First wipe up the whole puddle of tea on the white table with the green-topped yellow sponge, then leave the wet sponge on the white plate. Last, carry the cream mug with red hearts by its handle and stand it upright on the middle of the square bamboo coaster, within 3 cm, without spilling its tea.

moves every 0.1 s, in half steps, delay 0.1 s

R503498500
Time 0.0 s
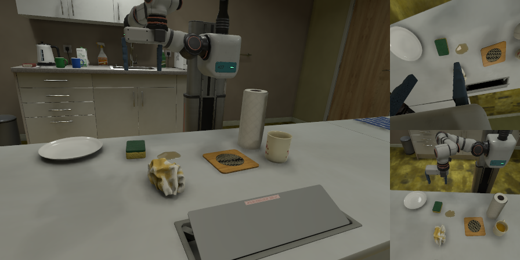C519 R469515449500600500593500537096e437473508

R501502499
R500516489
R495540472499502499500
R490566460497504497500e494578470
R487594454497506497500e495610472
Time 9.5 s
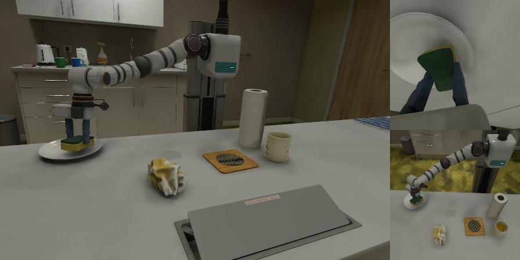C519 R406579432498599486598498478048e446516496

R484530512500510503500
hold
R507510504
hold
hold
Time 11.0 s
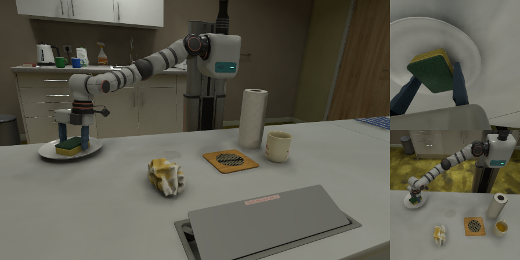C519 R407582432497599486597500474079e446518497

hold
hold
R506498503
R507498504
hold
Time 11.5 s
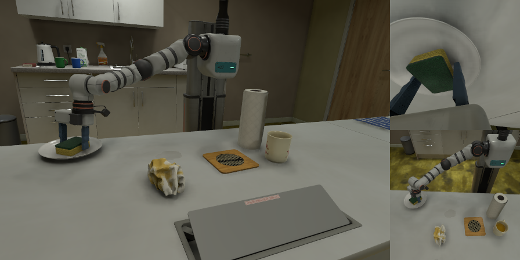C519 R408582432497599486597500474079e446518498

hold
hold
R503494503
R503482503e503486497
R503468503e503470497
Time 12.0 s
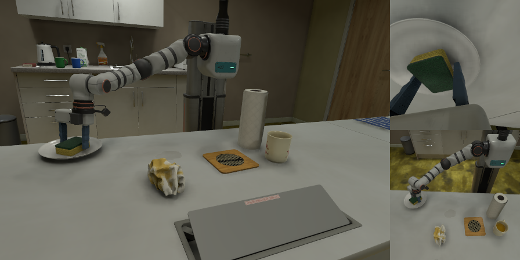C519 R408581432497599486597500474079e445516498

R504454504e499458501
R504448504e496454504
R503450503e497456503
R501460504e501464499
R503466503e503466497
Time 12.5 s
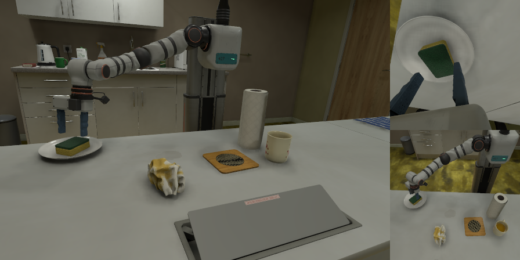C519 R407568432497599486597500474079e444504499

R506464503e501466499
R503462503e501464499
R503462503e503466497
R504466504e504468496
R504476504e510474493
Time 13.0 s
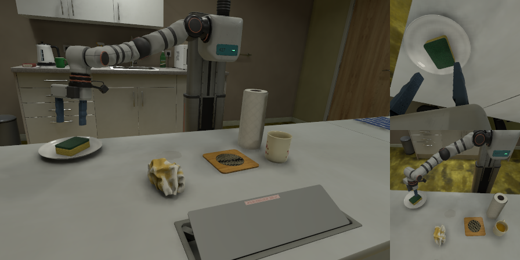C519 R408559432497599486597499474079e445495499

R503490503
hold
hold
hold
hold
